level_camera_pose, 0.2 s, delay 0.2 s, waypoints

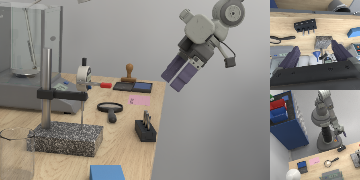R 112 250 1134, -58 81 -10, 16 0 -99, 94. Camera 415, 2 24 97, 100 -7 0
R528563534442581490516500401094

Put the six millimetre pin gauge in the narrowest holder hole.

done
